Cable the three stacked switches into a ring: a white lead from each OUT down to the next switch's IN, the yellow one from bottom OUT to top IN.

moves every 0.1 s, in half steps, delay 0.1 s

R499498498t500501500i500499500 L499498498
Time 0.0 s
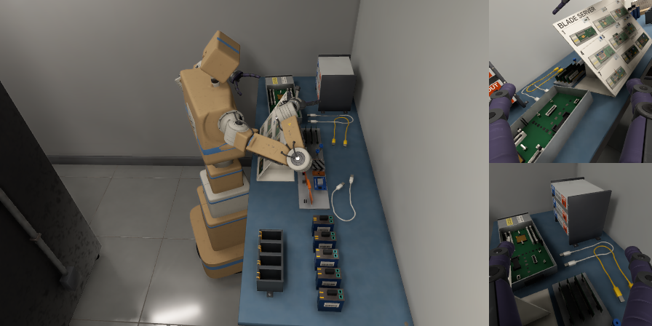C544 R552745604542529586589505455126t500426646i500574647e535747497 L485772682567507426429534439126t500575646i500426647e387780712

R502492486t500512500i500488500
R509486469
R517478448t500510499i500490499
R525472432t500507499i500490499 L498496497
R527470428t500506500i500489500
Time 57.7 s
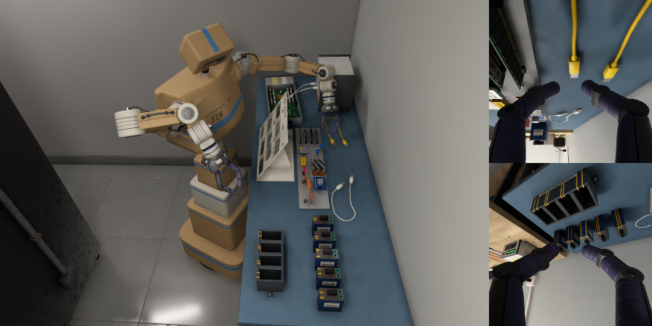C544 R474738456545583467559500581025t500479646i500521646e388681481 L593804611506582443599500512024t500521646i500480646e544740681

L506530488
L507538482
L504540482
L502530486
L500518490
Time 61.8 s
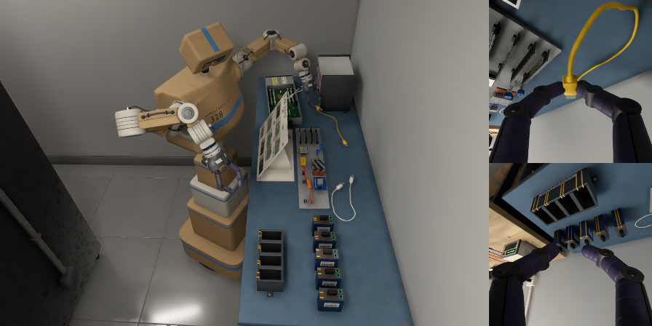C544 R474738456545583467559500581025t500479646i500521646e388681481 L576787649536584459575500566010t500513646i500487646e516721719

L457482583502462503500t500480490i500530483
L466494562501464502500t500481491i500529485
L476504545500464500500t500484493i500524488
L483512527500462500500t500486493i500522489
L489518518499462498500t500490496i500516493
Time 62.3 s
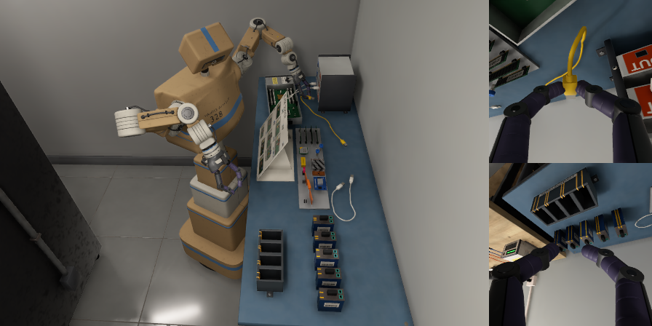C544 R474738456545583467559500581025t500479646i500521646e389681481 L567785669546585473549501587010t500513646i500487646e499709725

L494522512499464498500t500489495i500518492
L497526512499462498500t500490496i500516493
L500528520498464497500
L504530529498470497500
L511530546499482498500
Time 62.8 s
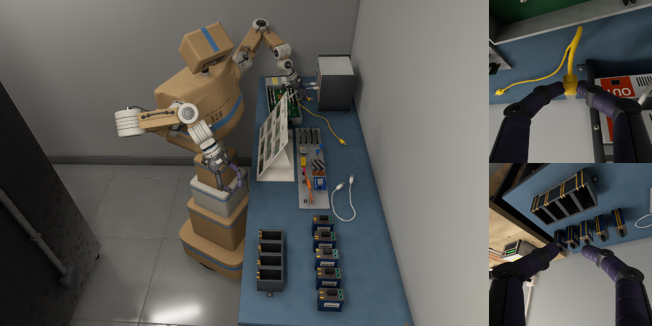C544 R474738456545583467559500581025t500479646i500521646e389681481 L566792674554583490516502599010t500514646i500487646e503711724

L519528563
L519522563t500488495i500517492
L516514553t500485493i500521490
L511508539t500486494i500519492
L506504525t500489496i500515494
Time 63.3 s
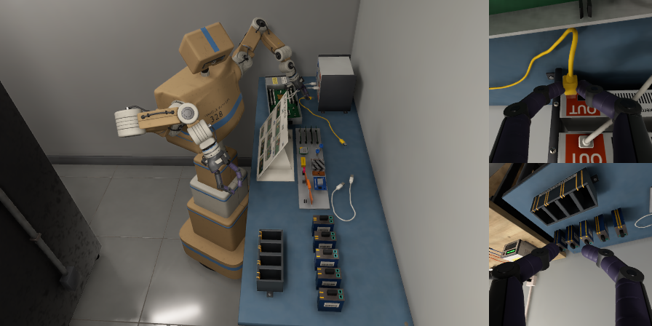C544 R474738456545583467559500581025t500479646i500521646e388681481 L571799687555583494508502600010t500514646i500487646e500709725

L501502512
Li500516493
hold
hold
L504498499503498500500
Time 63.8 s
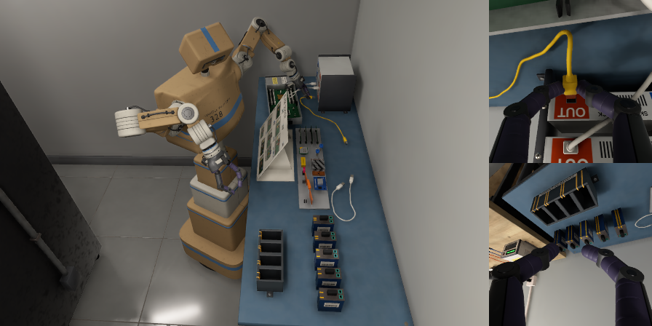C544 R474738456545583467559500581025t500479646i500521646e389681481 L572800691555583494508502600010t500514646i500486646e499709725

L513498498506498501500
L516496498506498501500
L514496499
L512496499
L509496499
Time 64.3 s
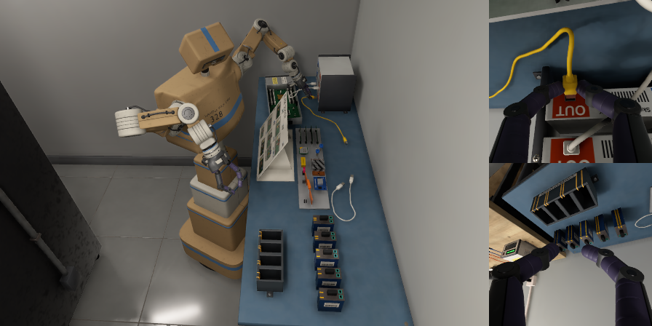C544 R474738456545583467559500581025t500479646i500521646e389681481 L575800691555584497507499600010t500514646i500486646e503711725

L509496499
L509498499
L507498500
hold
Lt500486494i500520491
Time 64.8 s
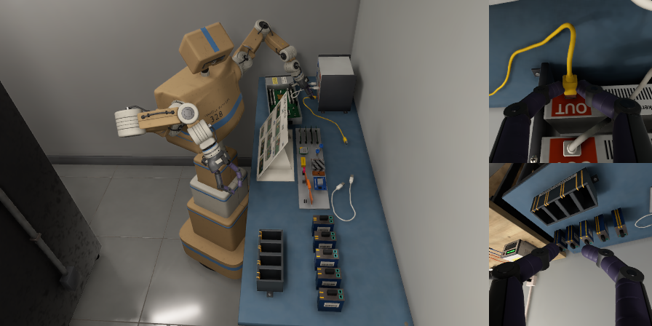C544 R474738456545583467559500581025t500479646i500521646e389681481 L578800690555584497507499600010t500514646i500486646e504713724

Lt500484492i500523489
Lt500481491i500526487
Lt500479489i500529484
Lt500476487i500534480
L504496499
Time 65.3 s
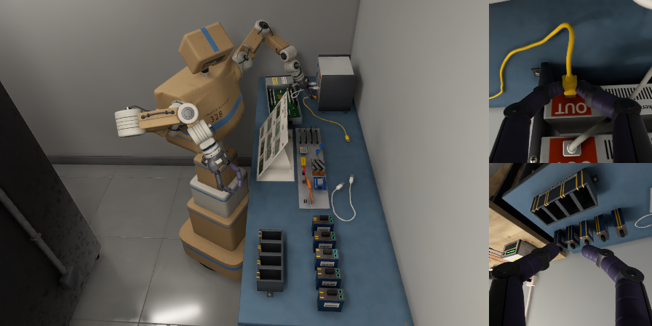C544 R474738456545583467559500581025t500479646i500521646e389681481 L578800690555584497507499600010t500513646i500487646e504713724

L510496500
L517496500t500477488
L520498500
L519498499
L519496499
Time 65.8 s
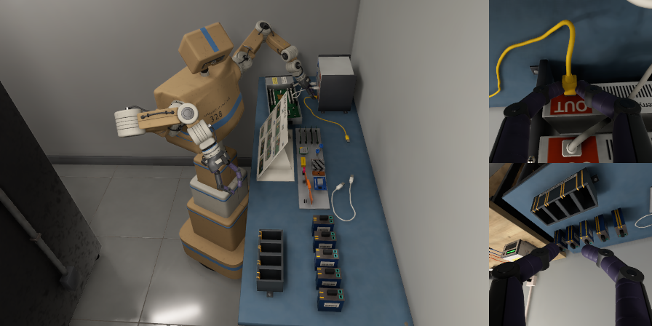C544 R474738456545583467559500581025t500479646i500521646e389681481 L580800690554584497507499600009t500513645i500487646e506714724

L520496500
hold
hold
L514496499
hold
hold
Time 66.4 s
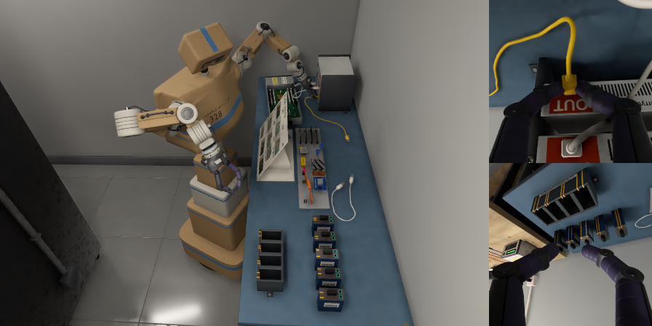C544 R474738456545583467559500581025t500479646i500521646e389681481 L582800690554584497507499600009t500513645i500487646e507715723

L506496501
L498496501
L497498500
L497496500
L496496501
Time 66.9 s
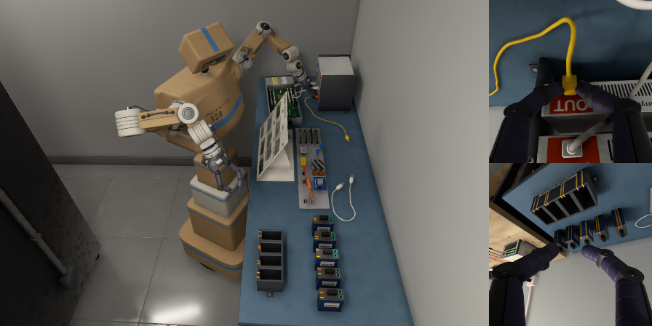C544 R474738456545583467559500581025t500479646i500521646e389681481 L581800690555584497506499600009t500513645i500487646e506714724

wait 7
Lt500479489i500530483
L498496501t500490495i500517492
Lt500503499i500500499
L494494502t500508501i500493501
L480488503t500508501i500493501
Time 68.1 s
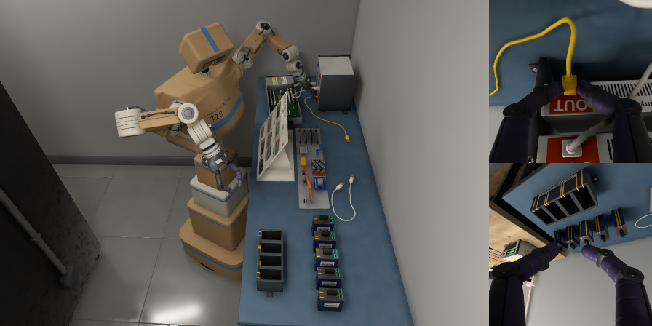C544 R474738456545583467559500581025t500479646i500521646e388681481 L581800690555584497507499600012t500514645i500486646e506714724

L462482498t500507501i500494501
L450480479t500505500i500498500e478490507
L447482455t500503500
L456478423t500501500
L469472406500506503500t500499500
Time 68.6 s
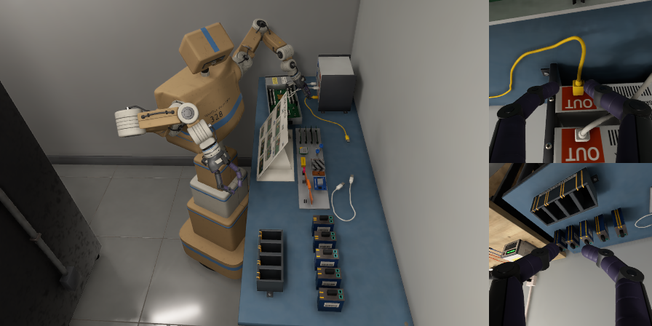C544 R474738456545583466559500581025t500479646i500521646e389681481 L572796686555583497507499600028t500524646i500479647e502711725

L484462430499520508500t500497500
L494456465498532514500
L499456491496534515500
L499458498497530512500
L500466500497524510500
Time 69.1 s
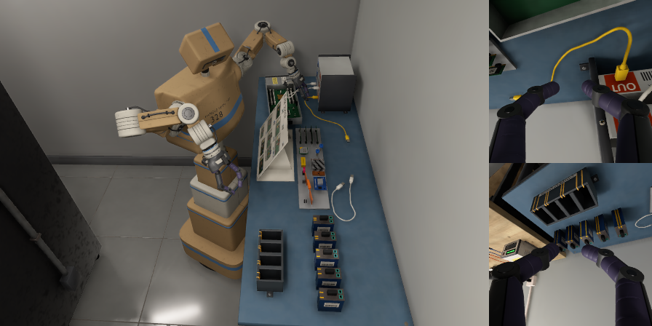C544 R474738456545583467559500581025t500479646i500521646e388681481 L567788671547587487525501597025t500521646i500479646e505713724

L500476500498516507500
hold
L498494501
hold
hold
hold
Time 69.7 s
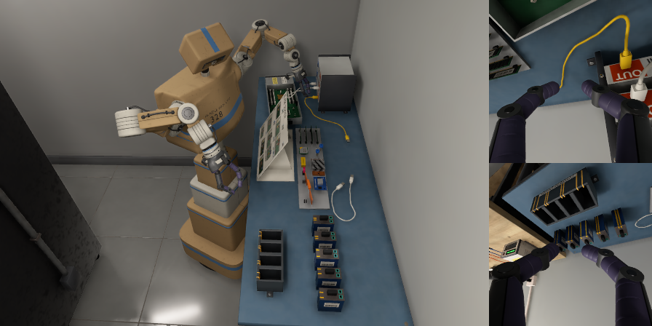C544 R474738456545583467559500581025t500479646i500521646e389681481 L567783671540589480537505593025t500521646i500479646e504711724

hold
hold
L499498498
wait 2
L498498501
hold
B500500496
B499500484
B498501468
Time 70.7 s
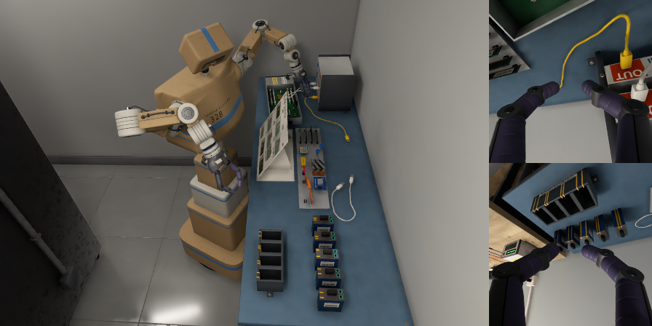C544 R474738456545583466559500580025t500479646i500521646e388681481 L568783670540589480537505593025t500521646i500479646e504712724

B497502453
B496503441
B496503433
B496503430
B496503431
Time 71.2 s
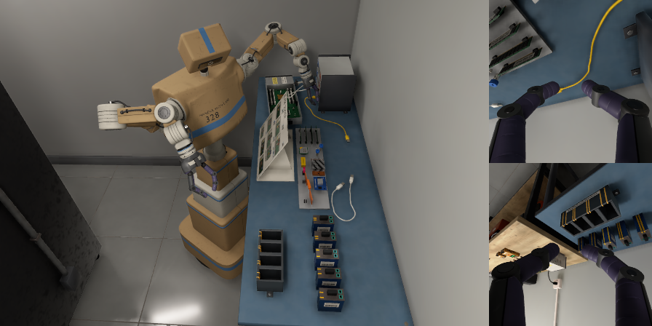C544 R446738453538583459573500569025t500479646i500521646e367681493 L577783648536589473553505585025t500521646i500479646e524712711

B496502438
B497502448
B498502460
B499501477
hold
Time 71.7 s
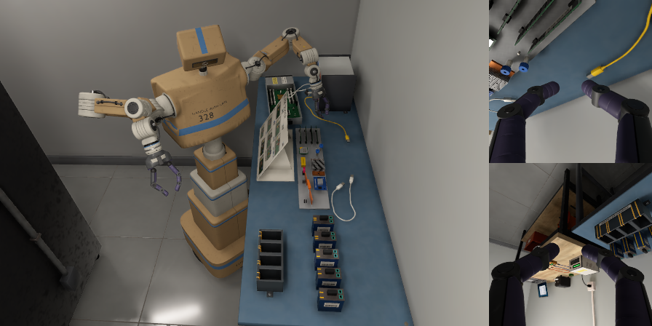C544 R414738456529583452585500552025t500479646i500521646e345681512 L583783619529589466569504572025t500521646i500479646e545712692

hold
hold
hold
L508498501497508500500
L523500501495516496500
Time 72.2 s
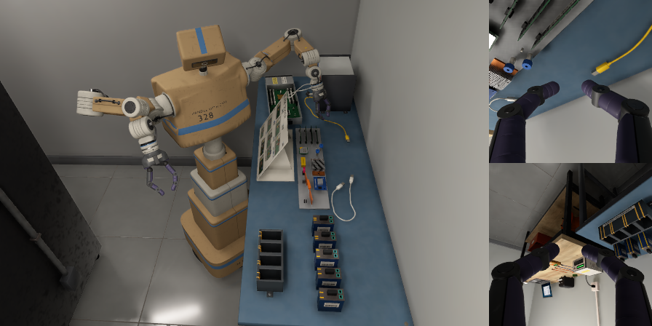C544 R412738456528583451586500551025t500479646i500521646e344681513 L584783616528589465571505570025t500521646i500479646e546712691

L534500500494524495500
L543500498491532494500
L556500499487540492500
L566502499485546489500
L568502498485548489500
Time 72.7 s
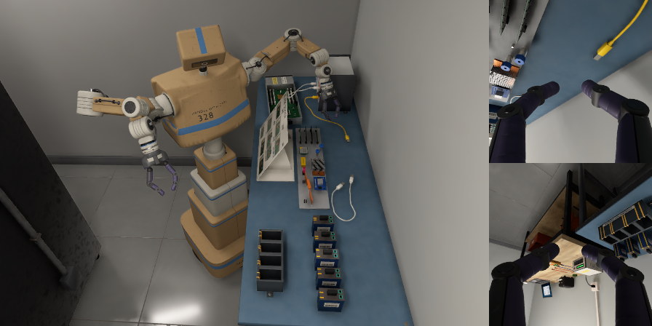C544 R412738456528583451586500551025t500479646i500521646e344681513 L596783615521585451588506547025t500521646i500479646e546712691

L565504497485548489500
L559506499486548488500
L553512501487544489500
L544526500490532493500
L536542498492518496500
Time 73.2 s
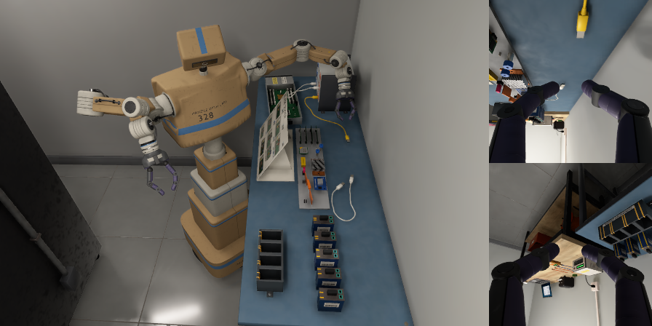C544 R412738456528583451586500551025t500479646i500521646e344681513 L612786614503576435600501506025t500521646i500479646e556722680

L522550496498510497500e533536424
L506552495
L500546503
L496536505
L497522502
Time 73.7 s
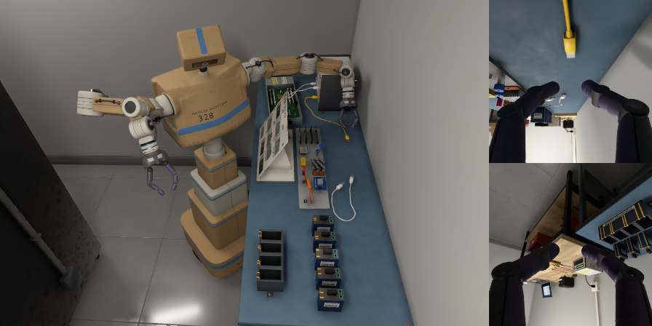C544 R412738456528583451586500551025t500479646i500521646e344681513 L616800614499574433600500499025t500521646i500479646e563733665

hold
hold
hold
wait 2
L497496500
L496494498
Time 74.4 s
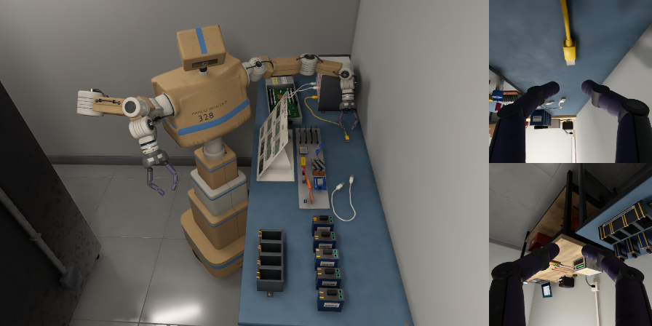C544 R412738456528583451586500551025t500479646i500521646e344681513 L616802614500574433600500500025t500521646i500479646e563734665

hold
hold
L496500501
L496516501500498500500
L496534498500496500500
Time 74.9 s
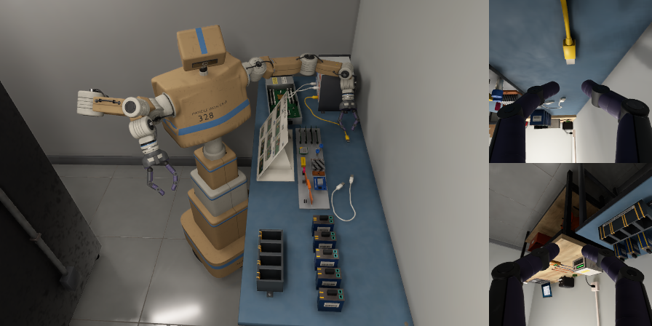C544 R413738456528583451586500551025t500479646i500521646e344681513 L616802613500574433600500500025t500521646i500479646e563734665

L496544498
L497546500499498498500
L497536500
L497522500
hold
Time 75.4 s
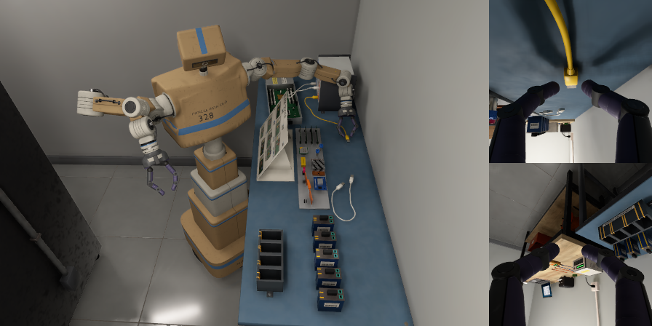C544 R413738456528583451586500551025t500479646i500521646e344681513 L616813613501574433600500502025t500521646i500479646e562740664

L496500501
L497496502
hold
L497496500
hold
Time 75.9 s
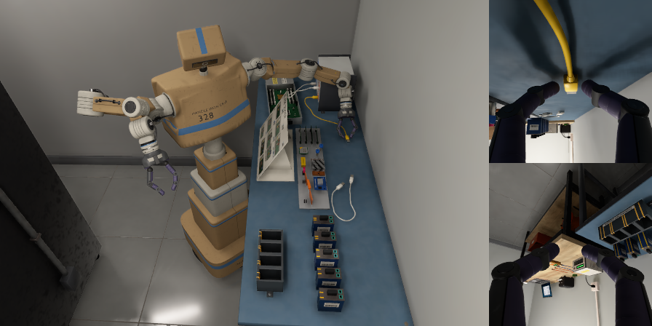C544 R412738456528583451586500551025t500479646i500521646e344681513 L616814613501574433600500502025t500521646i500479646e562741663

hold
L496500501t500495500i500505500
L497502500
Lt500495500i500505500
Lt500495500i500505500
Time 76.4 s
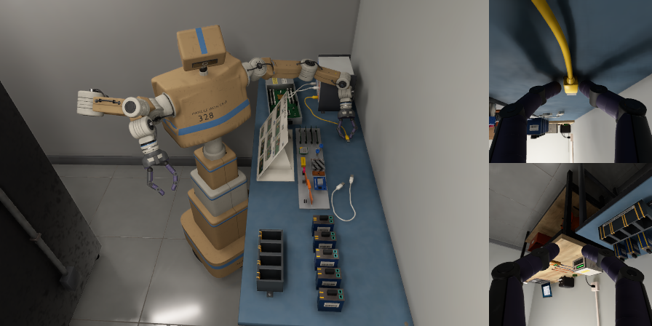C544 R412738456528583451586500551025t500479646i500521646e344681513 L616815613502574433600500502019t500518646i500482647e562741663

Lt500495500i500505500
Lt500494500i500505500
L493496500t500494498i500508497
L493492500t500485493i500521490
L496484501t500479488i500530482
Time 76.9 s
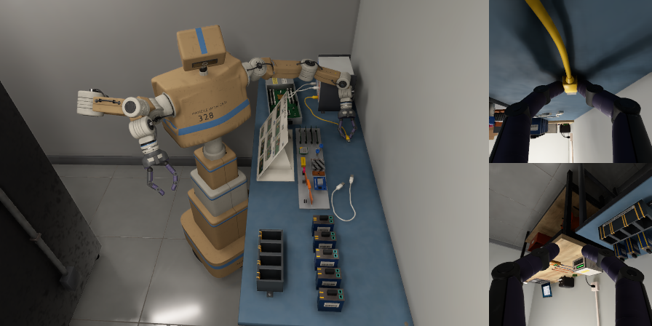C544 R413738456528583451586500551025t500479646i500521646e344681513 L616815613502574433600499502012t500515647i500486647e562741663

L497470502t500485493i500522489
L497456502t500490496i500516493
L498442507500498500500
L499426516500494500500
L498418528501488502500t500489495
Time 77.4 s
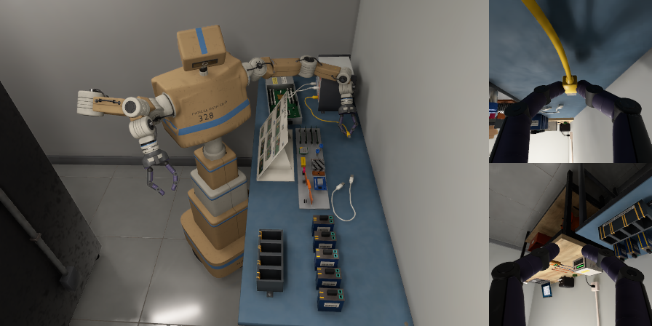C544 R413738456528583451586500551025t500479646i500521646e344681513 L616807614502574433600500502010t500514646i500487646e562737667

L502408540501482502500
L503404545500480500500
L501400546500480500500
L501400546501480502500t500488495i500517492
L504402546501480502500t500489495i500516493
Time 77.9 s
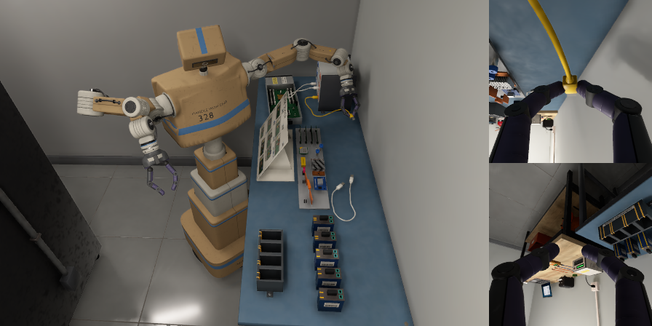C544 R412738456528583451586500551025t500479646i500521646e344681513 L618783624512575435598500518010t500514646i500487646e555719682

L505402548501480502500
L506406545501482502500t500487494i500519491
L503412542500484500500t500488495i500518492
L503424535502486499500t500486494i500521490
L501436529503486500500t500484492i500524487
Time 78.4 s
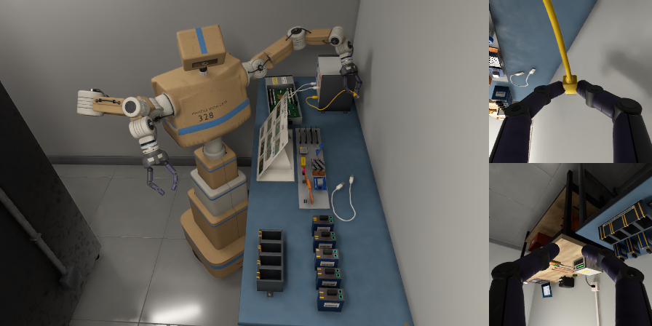C544 R413738456528583451586500551025t500479646i500521646e344681513 L621758636522576439594500535010t500514646i500487646e549706686

L501454522501490502500t500481491i500527485
L499466516500494500500t500483492i500525487
L497480510t500489496i500517493
Lt500490496i500515493
hold
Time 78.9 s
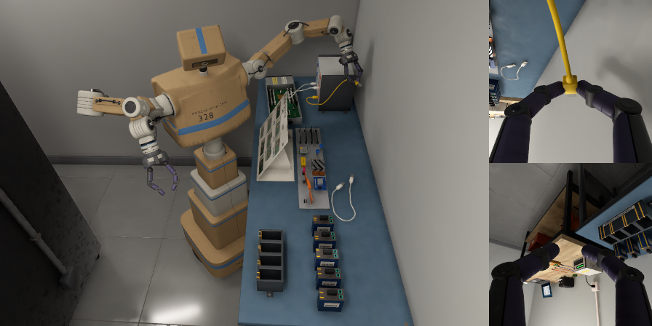C544 R413738456528583451586500551025t500479646i500521646e344681513 L622747641527577442591500543010t500514646i500487646e547699685

hold
B501499504
B505495516
L497496500 B510491533
B514487548
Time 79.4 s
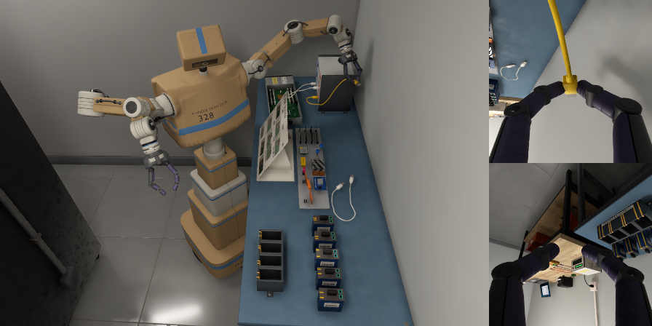C544 R415738455529583452585500552025t500479646i500521646e345681510 L621748644528577442590500544010t500514646i500487646e545699686

B517484559
B520481567
B521481567
B519483562
B516486553
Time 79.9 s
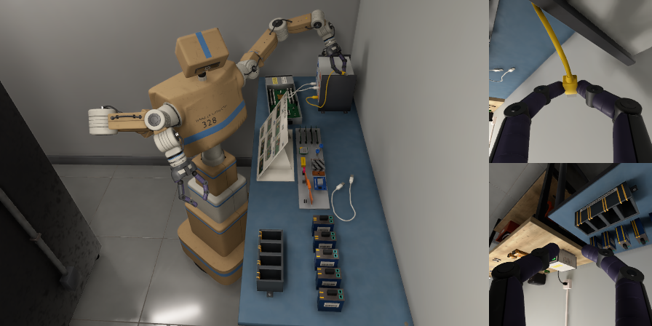C544 R447738441539583459572500569025t500479646i500521646e367681481 L608747670540577450578500562010t500514646i500487646e524699695

B511490538
B505494520
hold
hold
hold
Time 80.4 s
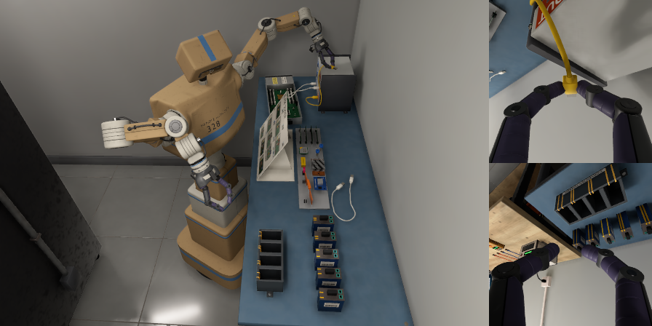C544 R465738437543583464563500577025t500479646i500521646e381681467 L598747683546577455570500571010t500514646i500487646e512699699

hold
hold
hold
hold
hold
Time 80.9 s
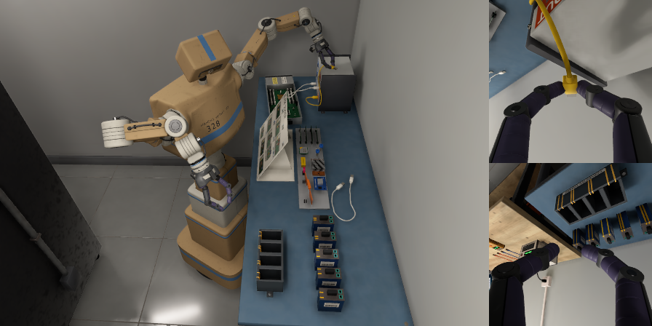C544 R465738437543583464564500577025t500479646i500521646e381681467 L598747683545577455570500571010t500514646i500487646e512699698

hold
L496498501
L494500512499494498500
L490504524496488495500
L486510538494482492500
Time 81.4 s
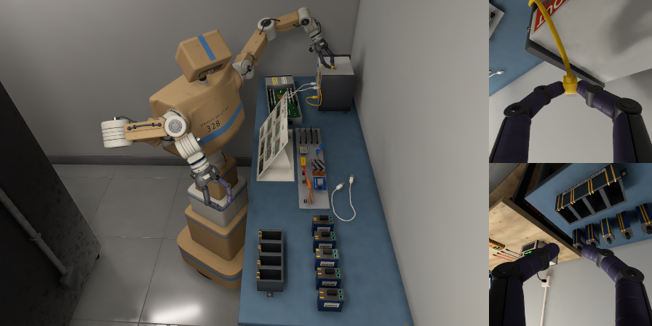C544 R465738437543583464564500577025t500479646i500521646e381681467 L598748685547576456568500573010t500514646i500487646e511700699

L481514546494476492500
L471514558496472495500
L458512568498470497500t500488495i500517492
L448508571500468503500t500489495i500516493
L440506571503466508500t500488495i500517492
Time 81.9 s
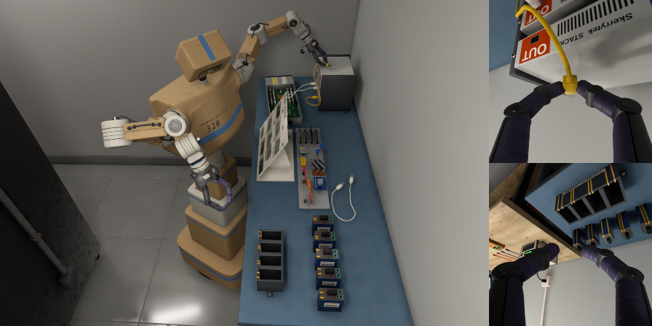C544 R465738438543583464564500577025t500479646i500521646e381681467 L591752701561572465549500587010t500514646i500487646e499710708

L435504574504466509500t500486493i500521490
L434504576503466510500t500488495i500517492
L439506569503466510500t500490496i500516494
L448510561503468510500i500516493
L459522549503478508500
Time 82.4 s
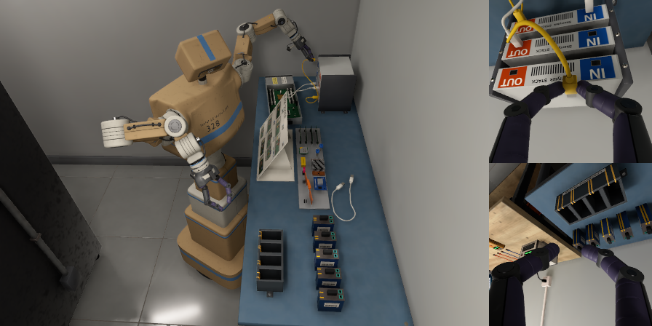C544 R465738437543583464564500577025t500479646i500521646e381681467 L576755721562577487519501598010t500514646i500487646e484710710

L472536540502486503500
L494542522501494502500
L506540508
L509532499
L505518496
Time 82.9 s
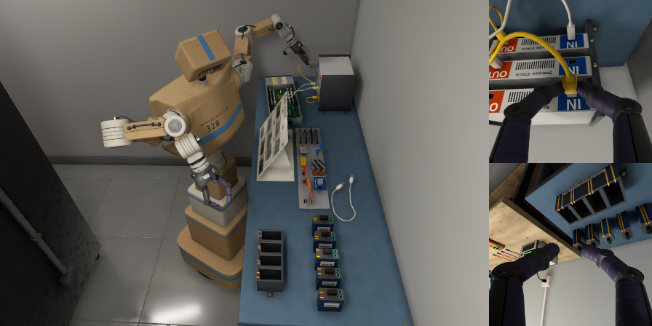C544 R465738438543583464564500577025t500479646i500521646e381681467 L573765728560579493511501599010t500514646i500487646e481713711

L500506497
hold
L497496500
hold
L500496500
L510496500499498498500
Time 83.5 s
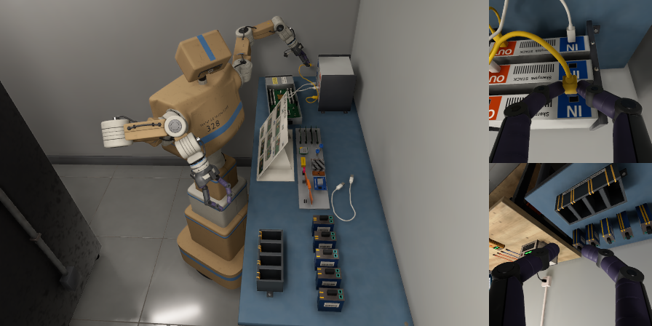C544 R465738437543583464564500577025t500479646i500521646e381681467 L574767728560579493511501599010t500514646i500487646e482715711

L518496501499498496500
L518498501
L514496499
L510496497
L509496499
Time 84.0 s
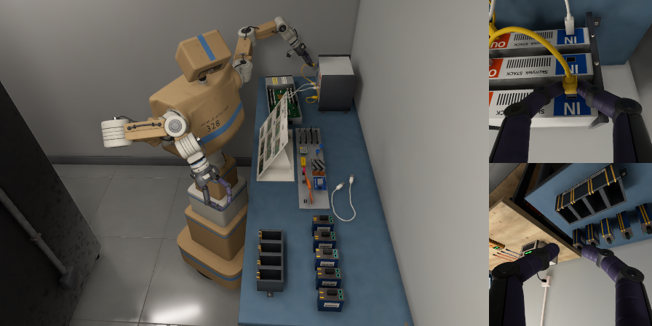C544 R465738437543583464564500577025t500479646i500521646e381681467 L578767728562578493510501600010t500514646i500487646e485715711

L507496500
L507496500
L504496499
hold
Lt500487495i500520491
